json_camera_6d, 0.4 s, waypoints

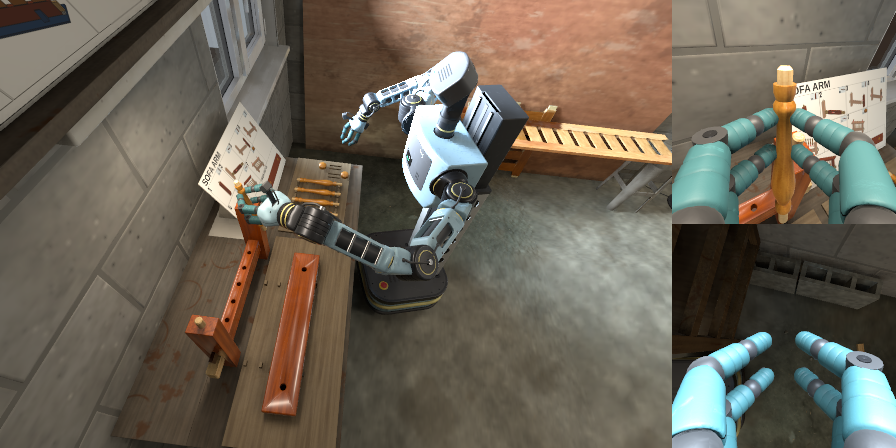R 52 -412 1571, -49 58 65, -16 -79 59, 19, tips 18 -18 131, 19 18 131, -19 17 131, -19 -17 131. L -222 -62 806, -80 -30 53, 56 -69 45, 7, tips 19 12 130, 19 -11 130, -19 -13 131, -19 13 130. Base. Camera 1742, 5 -60 -80
{"right": {"position": [0.052, -0.412, 1.571], "rotation": [-0.860, -0.186, -0.475, -0.155, -0.792, 0.591], "gripper": 0.019, "thumb": [0.018, -0.018, 0.131], "index": [0.019, 0.018, 0.131], "middle": [-0.019, 0.017, 0.131], "ring": [-0.019, -0.017, 0.131]}, "left": {"position": [-0.222, -0.062, 0.806], "rotation": [-0.231, -0.655, -0.719, 0.558, -0.695, 0.453], "gripper": 0.007, "thumb": [0.019, 0.012, 0.130], "index": [0.019, -0.011, 0.130], "middle": [-0.019, -0.013, 0.131], "ring": [-0.019, 0.013, 0.130]}, "base": [0.000, 0.000, 0.000]}

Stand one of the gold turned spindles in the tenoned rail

{"right": {"position": [0.052, -0.412, 1.572], "rotation": [-0.860, -0.186, -0.475, -0.155, -0.792, 0.590], "gripper": 0.019, "thumb": [0.018, -0.018, 0.132], "index": [0.019, 0.018, 0.131], "middle": [-0.019, 0.017, 0.131], "ring": [-0.019, -0.018, 0.131]}, "left": {"position": [-0.245, -0.003, 0.838], "rotation": [0.031, -0.608, -0.794, 0.564, -0.645, 0.516], "gripper": 0.000, "thumb": [0.019, -0.002, 0.124], "index": [0.019, 0.010, 0.119], "middle": [-0.019, 0.011, 0.119], "ring": [-0.019, -0.010, 0.118]}, "base": [0.000, 0.000, 0.000]}
